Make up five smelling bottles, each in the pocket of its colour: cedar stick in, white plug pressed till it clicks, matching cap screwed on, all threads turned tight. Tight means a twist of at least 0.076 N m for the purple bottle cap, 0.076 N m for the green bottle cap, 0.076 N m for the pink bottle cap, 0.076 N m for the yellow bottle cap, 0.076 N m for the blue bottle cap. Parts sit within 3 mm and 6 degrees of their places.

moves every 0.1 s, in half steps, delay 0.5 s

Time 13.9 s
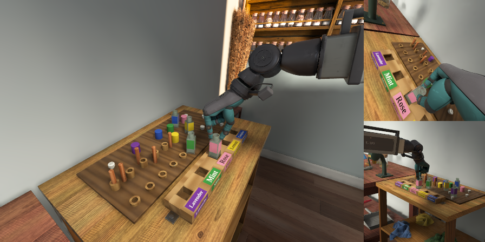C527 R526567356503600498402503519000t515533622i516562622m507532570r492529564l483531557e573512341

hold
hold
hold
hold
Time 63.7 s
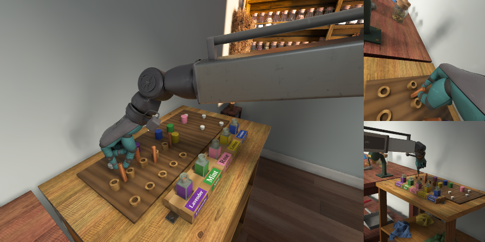C527 R461574337499600500401499485000t516540621i516563622m506534582r492529572l483530563e511520337

R588462506500462500500m500499496l500501499
R591468506499460498500m500499496
R591472506499460498500t501512495m500499496r500501498
R591472506499460498500m500499496r500501498
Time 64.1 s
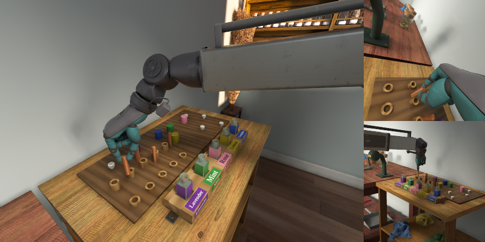C527 R466566337499600500404499473000t516541621i516563622m507534579r492528568l484530559e516514339

R592474505499460498500
R592478505499460498500i501491498m500500497l501500500
R583490506499464498500
R565506505499472498500
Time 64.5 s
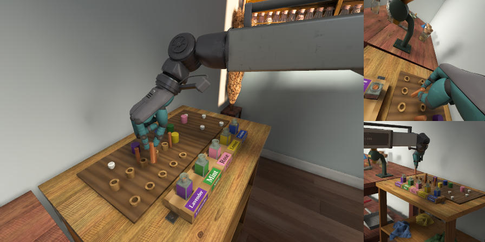C527 R487557338499600500417499444000t515540622i516562622m507533575r492528565l483531557e533505346

R541512505500482497500
R517506503500492497500
hold
hold
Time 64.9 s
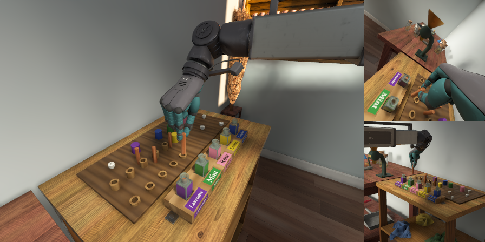C527 R507552338499600500437499422000t515540622i516562622m507532571r492529564l483531557e545501350

R500502503499500498500
R498506501
R497510502496500498500
R498514501
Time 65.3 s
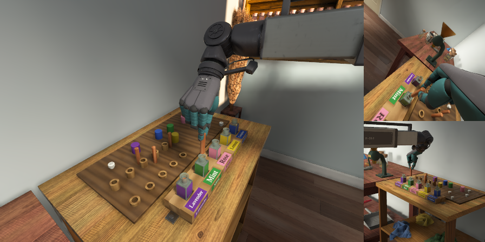C527 R514553339499600500446500416000t515540622i516562622m507532570r492529564l483531556e548502351

R500516503
R501524502
R500534503
R498538501
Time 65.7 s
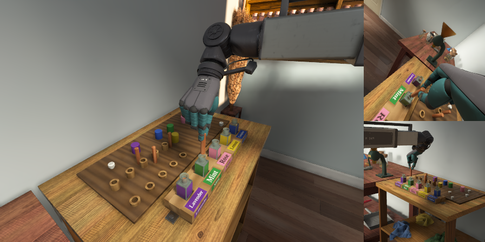C527 R514554339500600499446500416000t515540622i516562622m507532570r492529564l483531556e547503352

R500538500
R501530502
R501520502
R500512503
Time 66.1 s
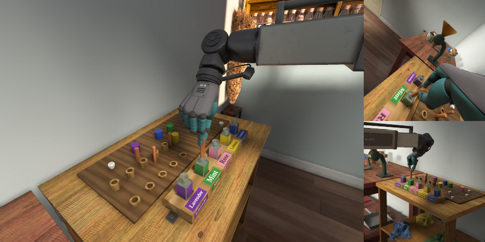C527 R514559339501600498446499416000t515540622i516562622m507532570r492529564l483531556e546508352

R498508501
hold
hold
Rt502509497i501493499
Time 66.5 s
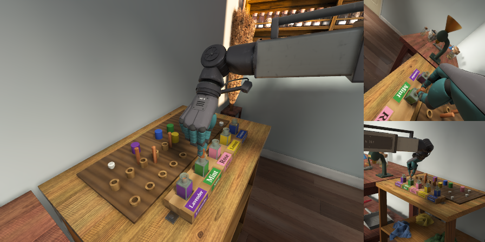C527 R514566339501600498446499416000t515540622i516562622m507532570r492529564l483531556e546514352

R501502502500498500500t500503499i500498500
Rt500499500i500501500r500501500
Rr500500501
Rt500499500i500501500r500499500
Rt500499500i500501500r500500499
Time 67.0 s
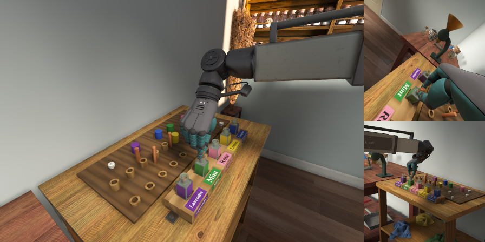C527 R514568339501600498446499416000t515540621i516562622m507532570r492529564l483531556e546514352

R498500501t500497500i499503501r500500499
R492486503500504500500t500490500i499508501m500500504r500500503l500499503
R483466507500510500500t500486500i499513501m500500507r499500503l499500505
R459462515500520500500t500489500i499509500m500502511r499501509l499501510
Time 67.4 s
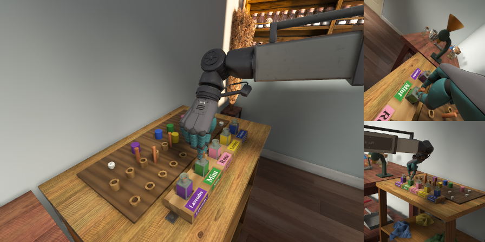C527 R514568339501600498447499415000t515538622i516563622m507532570r493529565l483531557e546515352

R430478523500530500500i500503500m500502507l499501507
R413494530501534502500i500498500r499501506l500501504
R409502531501536502500i500497500m499501503r500501503l500501502
R409506531501538502500r500501504l500501505
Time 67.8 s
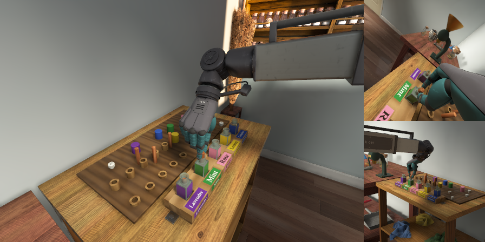C527 R513565339501600498445499416003t515533622i515568623m507532572r493529566l483531558e545511353

R409508531503538500500m500501503r500501503
R409512531503536500500m500501503
R411514530501536502500m500501503
R423522526501534502500m500501503
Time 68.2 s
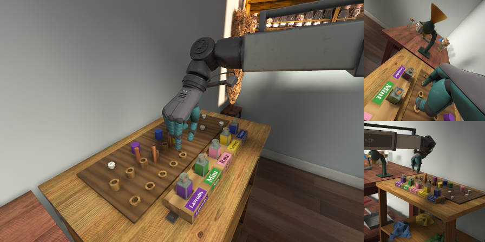C527 R498561344500600499428499430015t515524622i515573623m507534581r491530575l482532565e535509355

R442530519501528502500
R467524512501516502500
R489512505501506502500
R500504503501502502500
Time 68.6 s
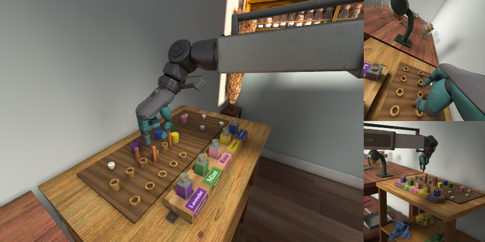C527 R480563350501600499414500450014t515524622i515571623m506535584r492531578l482532570e524510356

R501500502
Ri500498500
R500506500t500504500i500495500
R501516502i501493499
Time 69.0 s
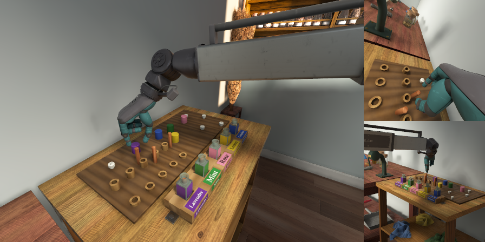C527 R467568354500600499405500468015t515524622i515571623m506536587r492531578l482532570e515515356

R501522502t500505500i501494499
R501522502t500504500
R500520500t500504500i500501500
R501514502t500504500
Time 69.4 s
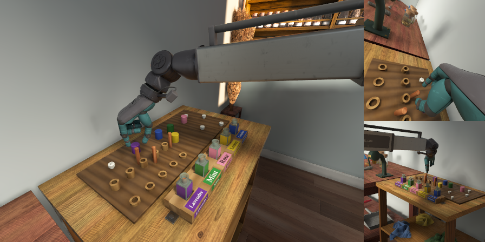C527 R467568354499600500405499468014t515524622i515570623m507536587r492531578l482532570e515516356

R501508502t500504500
Rt500504500i499502500
Rt500504500i499503501
Rt500504500i500506501
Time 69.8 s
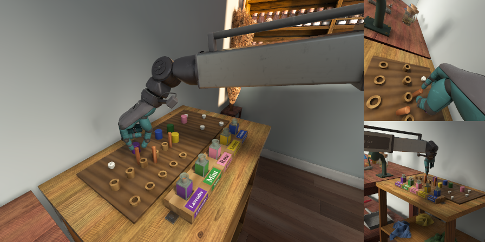C527 R467573354499600500405499468005t515529622i516563622m506536587r492531578l482532570e515520356

Rt500504500
Rt500504500i500503500
Rt500504500
Rt500504500
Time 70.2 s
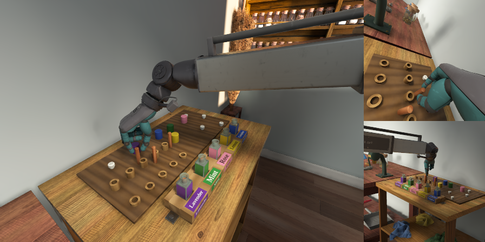C527 R467574354499600500405499468002t515534622i515566622m506536587r492531578l482532570e515521356

Rt500504500
Rt500504500
Rt500501499i500495500
Rt500505497i501491499m500499497r500500497l501500499
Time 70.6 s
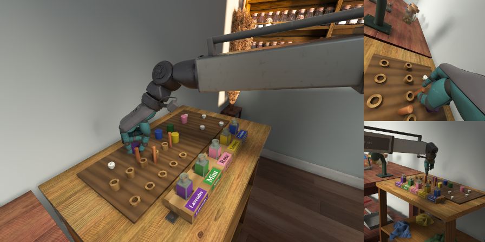C527 R467574354499600500405499468000t515538622i515571623m506536587r492531578l482532570e515521356

Rt499503499i500495500m500499499r500500499l500500501
Rt499503500i500495499
Rt500501499i500498500l500500501
Rt501505497i501496499m500498496r500499496l501500498
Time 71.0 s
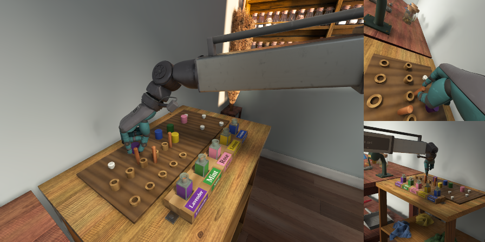C527 R467574354499600500405499468000t515540623i515571623m506537587r492531578l482532570e515521356

Ri500498500l502499496
Ri500497500m500498496r500499496
Rm500498496r500499496l501499496
Rt500504499i501496499m500498496r500499496
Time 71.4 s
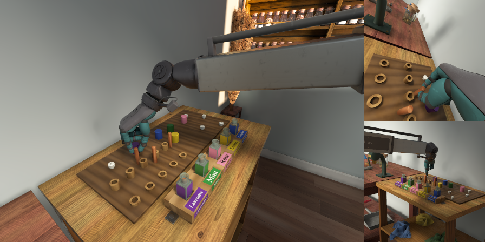C527 R467574354499600500405499468000t515540623i515565622m506537587r492531578l482532570e515521356

R501494502t500505498i501495499m500498496r500499496l501500497
R501480502501496502500t500506498m500499496r500499496l501500498
R504462502501488502500m500499496l501500498
R517438503500478500500m501499496r500500497
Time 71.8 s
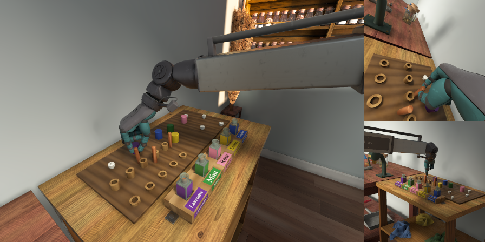C527 R467574354499600500405499468000t516541621i515565623m506536584r492530575l483531567e515521356

R532426504499470498500t500506498m501499496r500500497l501500499
R554430503499464498500t500507498i500494499m500499496r500500497l501500498
R572442505499462498500t501508497i501492499m500499496r500500496
R586458507497462500500t500509496i501491498m500499496l501500498
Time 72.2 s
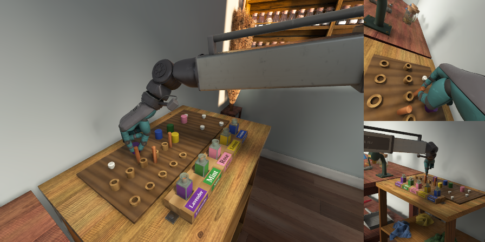C527 R467572354499600500405499467000t516541621i516564622m506534581r492529571l483531563e515519356

R592474505497462500500t501510496i502489498m500499496r500500497l500501498
R595482505499462498500m500499496r499500497
R598488506499462498500r499500497
R598492506499464498500t501511496i501491498m500500498
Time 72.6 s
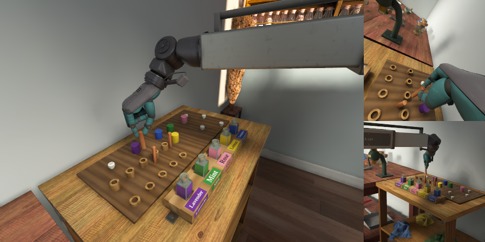C527 R476557354499600500416500445000t516541621i515564622m507534576r492529568l483530560e521504361

R598496506499462498500
R598500506499462498500
R590506504500466497500
R570516504500472497500
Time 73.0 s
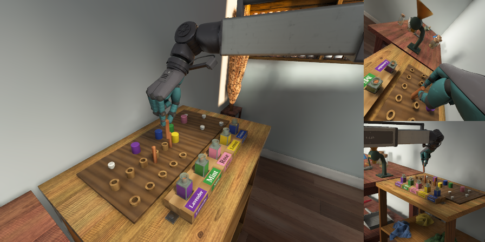C527 R496551355499600500435499424000t516541621i516563622m507532572r492529565l483531557e535500366

R547522503499480498500
R521514502499490498500
R506504501500496497500
hold
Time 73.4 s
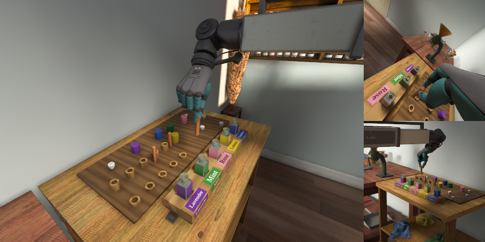C527 R517550356499600500458499409000t516541622i516563622m507533571r492529564l482531557e547500368

hold
hold
hold
R498502501
